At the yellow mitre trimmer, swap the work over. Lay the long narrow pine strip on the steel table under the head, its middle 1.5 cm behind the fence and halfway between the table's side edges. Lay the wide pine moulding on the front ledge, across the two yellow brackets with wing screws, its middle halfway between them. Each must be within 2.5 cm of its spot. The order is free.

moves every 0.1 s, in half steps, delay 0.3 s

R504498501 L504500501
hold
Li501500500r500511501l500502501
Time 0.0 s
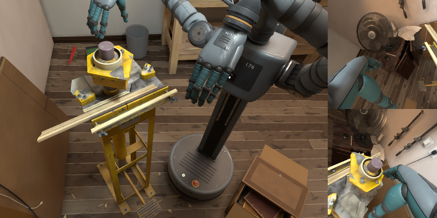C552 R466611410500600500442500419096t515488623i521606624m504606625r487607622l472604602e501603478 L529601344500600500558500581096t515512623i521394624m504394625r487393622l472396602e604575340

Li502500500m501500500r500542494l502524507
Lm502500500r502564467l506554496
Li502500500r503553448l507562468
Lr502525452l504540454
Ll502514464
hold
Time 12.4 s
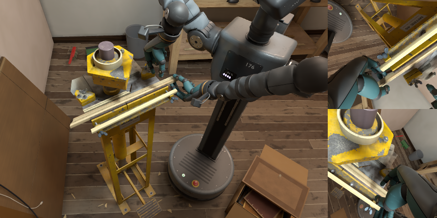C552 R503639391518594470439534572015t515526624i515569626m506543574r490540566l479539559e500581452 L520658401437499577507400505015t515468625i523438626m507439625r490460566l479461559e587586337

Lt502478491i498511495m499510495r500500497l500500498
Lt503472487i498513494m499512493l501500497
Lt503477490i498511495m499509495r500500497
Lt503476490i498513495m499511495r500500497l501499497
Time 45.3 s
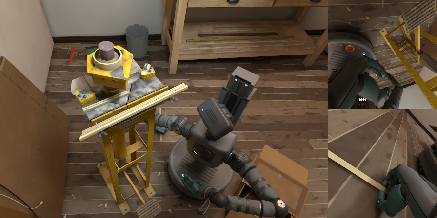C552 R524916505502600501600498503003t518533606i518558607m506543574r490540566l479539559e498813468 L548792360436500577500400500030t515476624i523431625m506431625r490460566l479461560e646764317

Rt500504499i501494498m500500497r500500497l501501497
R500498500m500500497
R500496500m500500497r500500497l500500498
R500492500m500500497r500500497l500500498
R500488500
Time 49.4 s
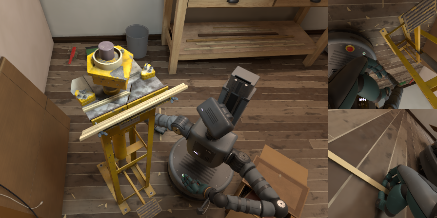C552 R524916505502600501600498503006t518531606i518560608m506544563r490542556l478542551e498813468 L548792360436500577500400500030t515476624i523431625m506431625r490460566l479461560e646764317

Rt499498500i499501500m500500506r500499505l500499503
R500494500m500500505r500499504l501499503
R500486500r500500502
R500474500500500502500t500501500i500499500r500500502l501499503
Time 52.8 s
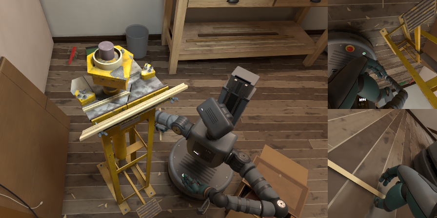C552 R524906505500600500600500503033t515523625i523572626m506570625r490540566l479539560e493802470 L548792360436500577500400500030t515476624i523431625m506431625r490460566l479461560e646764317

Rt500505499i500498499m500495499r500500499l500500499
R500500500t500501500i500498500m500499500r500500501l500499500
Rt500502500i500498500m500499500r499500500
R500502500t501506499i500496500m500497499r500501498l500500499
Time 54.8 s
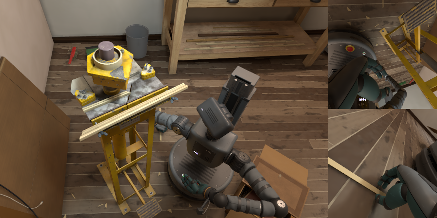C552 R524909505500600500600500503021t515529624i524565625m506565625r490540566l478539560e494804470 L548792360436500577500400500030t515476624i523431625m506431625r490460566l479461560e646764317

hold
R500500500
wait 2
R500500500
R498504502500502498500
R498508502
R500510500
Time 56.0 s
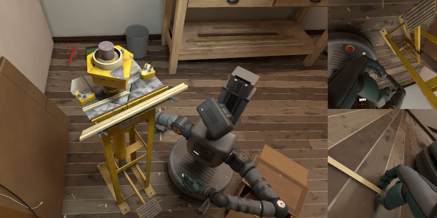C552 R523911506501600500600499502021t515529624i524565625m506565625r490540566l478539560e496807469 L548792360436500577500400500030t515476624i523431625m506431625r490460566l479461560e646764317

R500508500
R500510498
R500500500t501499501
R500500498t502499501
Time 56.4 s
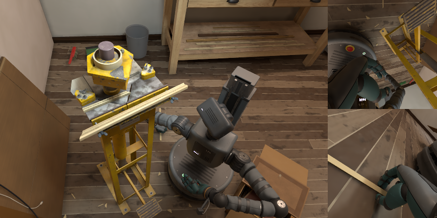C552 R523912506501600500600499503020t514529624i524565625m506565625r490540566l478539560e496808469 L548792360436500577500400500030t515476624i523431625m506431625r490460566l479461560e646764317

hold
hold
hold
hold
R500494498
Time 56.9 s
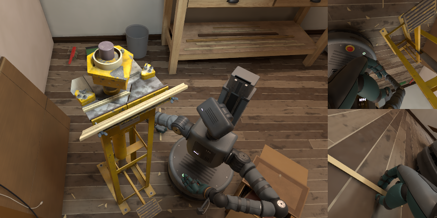C552 R523911506501600500600499502021t515529624i523565625m506565625r490540566l478539560e496808469 L548792360436500577500400500030t515476624i523431625m506431625r490460566l479461560e646764317

R501486496
R501482496500498500500
R501482496500498502500
R503488496t499500500
hold
R500500500
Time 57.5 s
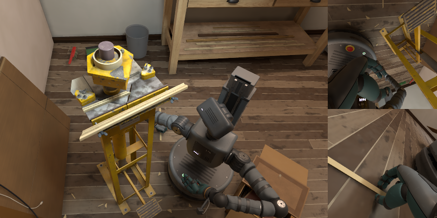C552 R524909505501600500600499503021t516528625i523565625m506565625r490540566l478539560e494804470 L548792360436500577500400500030t515476624i523431625m506431625r490460566l479461560e646764317

hold
hold
Rt500496501i500506502m500497498
Rt500484502i498519503m499485486
Rt500472501i496531501m499477467
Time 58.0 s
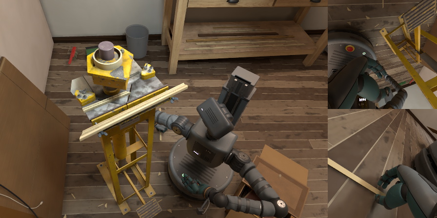C552 R524908505500600500600500503022t515528625i523565625m506565625r490540566l478539560e494803470 L548792360436500577500400500030t515476624i523431625m506431625r490460566l479461560e646764317

Rt501468499i493532497m500482459
Rt501476498i495520497m501493467
Rt500485497i495512497m501500483
Rt500492498m501500494
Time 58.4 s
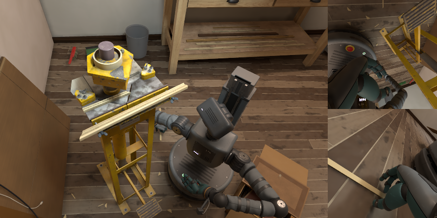C552 R524908505500600500600500503050t515504626i520594627m505543594r490540566l478539560e494803470 L548792360436500577500400500030t515476624i523431625m506431625r490460566l479461560e646764317

Rm500501496
Rt500505501i500497501
R500498500t500512501i500492501
R500496502t500515500i500488501m500500499
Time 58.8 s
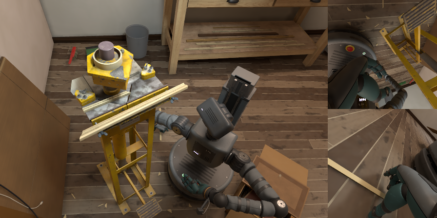C552 R524908505500600500600500503070t515488623i515604624m506543577r490540566l478539560e494803470 L548792360436500577500400500030t515476624i523431625m506431625r490460566l479461560e646764317

Rt500512496i500490500
Rt500510491
Rt500512484i500493491
Rt500510486i500489484
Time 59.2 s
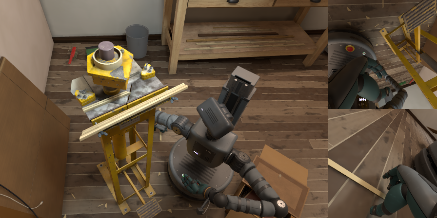C552 R524907505500600500600500503049t516503624i515591626m506543574r490540566l478539560e494803470 L548792360436500577500400500030t515476624i523431625m506431625r490460566l479461560e646764317

Rt501511490i501489483
Rt501511496i501491489
Rt501508499i501490496
Rt500503499i501490499
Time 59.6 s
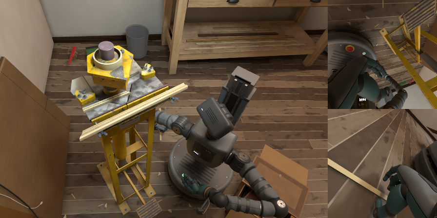C552 R524907505500600500600500503030t516517608i516579612m506543574r490540566l478539560e494803470 L548792360436500577500400500030t515476624i523431625m506431625r490460566l479461560e646764317

R500502500i501495500
R500504500t500499500i500496500
R500504500i500498500
R500504500t501503500
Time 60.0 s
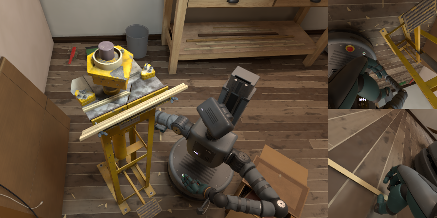C552 R524907505500600500600500503017t517524606i517569607m506543574r490540566l478539560e494803470 L548792360436500577500400500030t515476624i523431625m506431625r490460566l479461560e646764317

R500506500t500501500
R500508500t500503499i500497499m500500499r500500499l501500499
R500508500t500501500i500499500m500501500r500501500l501500500
R500506500i500499500r500500499
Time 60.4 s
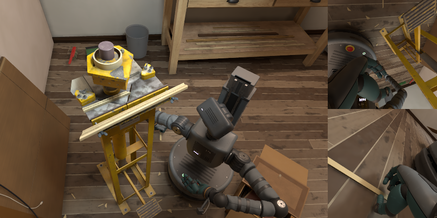C552 R524909505500600500600500503015t517525606i517567608m506543574r490540566l478539560e494804470 L548792360436500577500400500030t515476624i523431625m506431625r490460566l479461560e646764317

R500504500t500503499i500497499m500500498r500500498l500500499
R500502500t500501500i500501500m500500501r500499500l500500501
Rm500500501r500500501l500500501
Rl500500501
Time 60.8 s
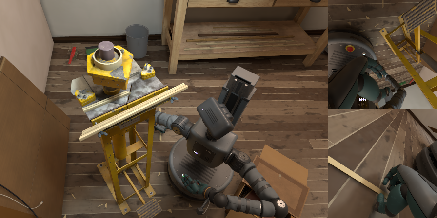C552 R524910505500600500600500503013t517527606i517565607m506544574r490540565l479539559e495806469 L548792360436500577500400500030t515476624i523431625m506431625r490460566l479461560e646764317

R500500500
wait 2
R500504500500500498500
R500510498501500496500
R500512498
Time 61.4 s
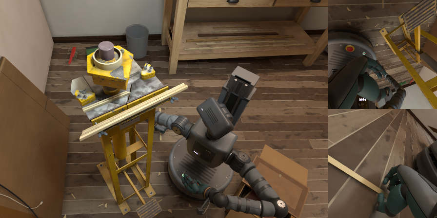C552 R523910505500600500600500503013t517527606i517567607m506544574r490540566l479539560e495806469 L548792360436500577500400500030t515476624i523431625m506431625r490460566l479461560e646764317

R502510500
R500510502
R500512500
R500510500
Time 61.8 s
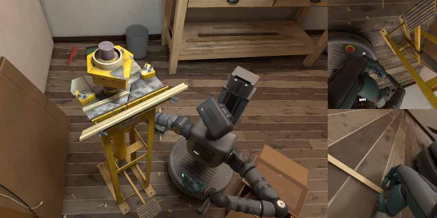C552 R524912505502600500600498503013t517527606i517567607m506544574r490540566l479539560e496809469 L548792360436500577500400500030t515476624i523431625m506431625r490460566l479461560e646764317

R500508500
R500508500
R502508500
R500508500
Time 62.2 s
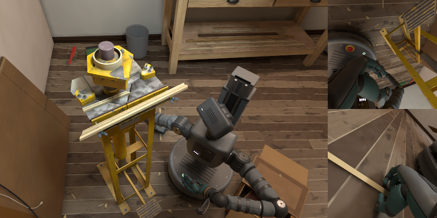C552 R524915505502600500600498503013t517527606i517567607m506544574r490540566l479539560e498811468 L548792360436500577500400500030t515476624i523431625m506431625r490460566l479461560e646764317

R500508500
R500506500
R500500500
Rt501500501i500500501
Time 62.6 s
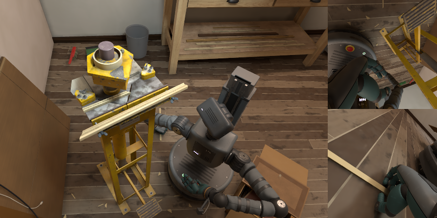C552 R524916505502600500600498503013t517527606i517567607m506544574r490540566l479539560e499813468 L548792360436500577500400500030t515476624i523431625m506431625r490460566l479461560e646764317

R500500500
hold
hold
hold
Rt500505500i500495500
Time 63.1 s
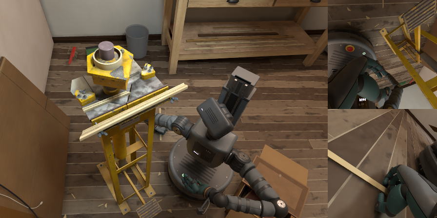C552 R524916505502600500600498503013t517527606i518567608m506544574r490540566l479539560e499813468 L548792360436500577500400500030t515476624i523431625m506431625r490460566l479461560e646764317

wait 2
Ri500495500
Ri500495500
Rt500501500
Rt501503500i501495500
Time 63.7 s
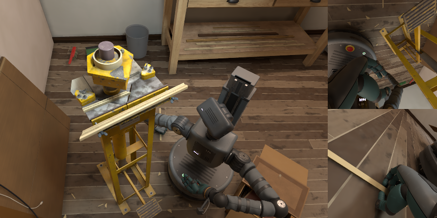C552 R524916505502600500600498503006t517532606i518562608m506544574r490540566l479539560e499813468 L548792360436500577500400500030t515476624i523431625m506431625r490460566l479461560e646764317

Rt500499500i500499500
Rt501503498i501496498m500500498r500500499l500500498
Rt501508495i501492495m500500497r500500497
Rt501511494i502490494l501500497
Rt501510496m500500497r500500497
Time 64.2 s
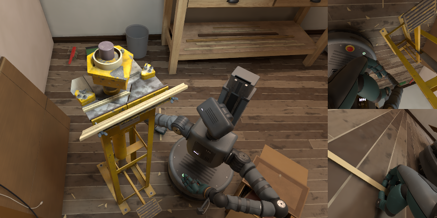C552 R524916505502600500600498503004t517532606i518558608m506544574r490540566l479539560e499813468 L548792360436500577500400500030t515476624i523431625m506431625r490460566l479461560e646764317

Rt501511496i502489495m500500497r500500497l501501497
Rm500500497r500500497
R500500500t501511495m500500497r500500497l500500498
Rm500500497r500500497l500500498
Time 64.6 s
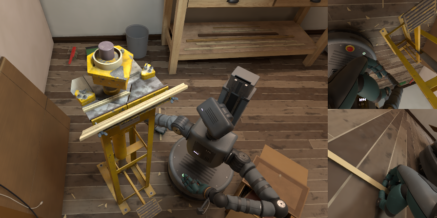C552 R524916505502600500600498503002t518534605i519557607m506544570r490540562l479539556e499813468 L548792360436500577500400500030t515476624i523431625m506431625r490460566l479461560e646764317

R500502500
Rm500500497r500501497l500501498
hold
hold
Rm500501498r500501499l500501498
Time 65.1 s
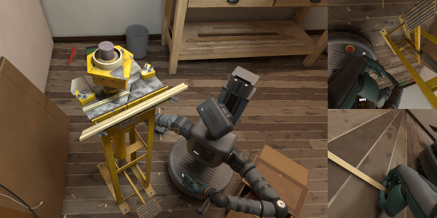C552 R524916505502600500600498503001t518534606i518557608m506544565r490540558l479540553e499813468 L548792360436500577500400500030t515476624i523431625m506431625r490460566l479461560e646764317

hold
hold
Rr499501499
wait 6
R500498500
R500496500
R500490500
R500486500
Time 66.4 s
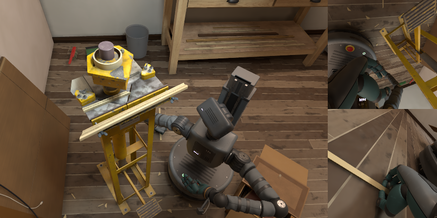C552 R524916505502600500600498503002t518534606i518557608m506545563r490542556l478542551e499813468 L548792360436500577500400500030t515476624i523431625m506431625r490460566l479461560e646764317

R500484500
R500482500
R500480500
R500480500
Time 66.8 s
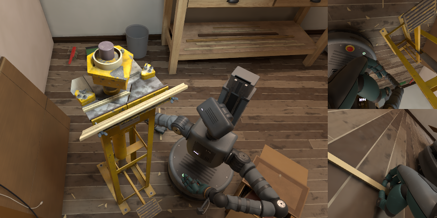C552 R524914505502600500600498503002t517534606i518557608m506545563r490542556l478542551e497810469 L548792360436500577500400500030t515476624i523431625m506431625r490460566l479461560e646764317

R500480500
R500480500
R500486500
hold
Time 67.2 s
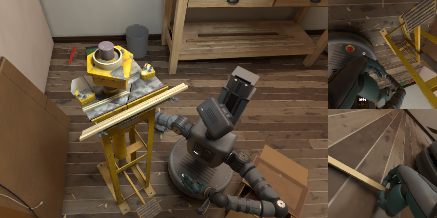C552 R524910505502600500600498503002t517534606i518557608m506545563r490542556l478542551e495805469 L548792360436500577500400500030t515476624i523431625m506431625r490460566l479461560e646764317

hold
hold
R500492500
R500482500
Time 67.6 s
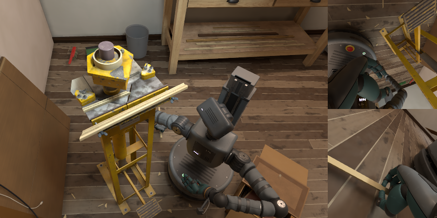C552 R524908505502600500600498503002t517534606i518557608m506545563r490542556l478542551e494803470 L548792360436500577500400500030t515476624i523431625m506431625r490460566l479461560e646764317

R500472500
R500462500
R500454500
R500448500
